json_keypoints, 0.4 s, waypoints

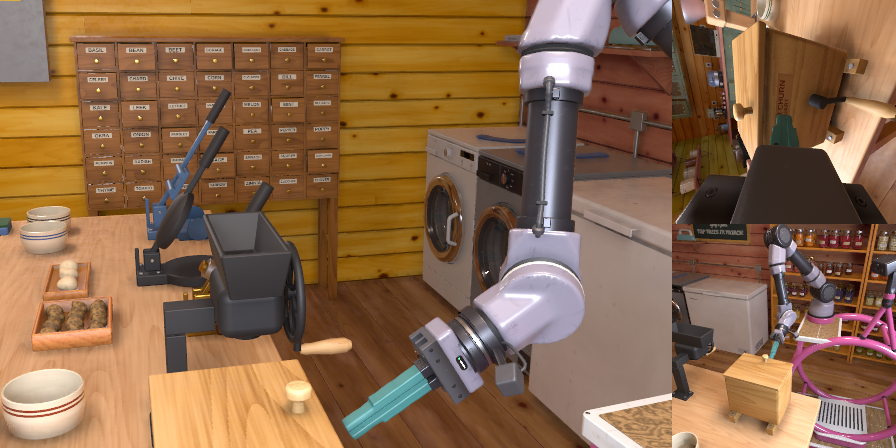R 391 428 997, 8 84 -53, -5 -53 -85, 0. Camera -288 710 1416, 90 -34 -26, -35 -94 1
{"arm": {"points": [380.8, 327.3, 1061.0, 391.1, 433.8, 1005.6, 390.2, 423.2, 988.7]}}

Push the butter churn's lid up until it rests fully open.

{"arm": {"points": [382.5, 347.5, 1064.4, 392.9, 453.8, 1009.0, 391.9, 443.2, 992.1]}}
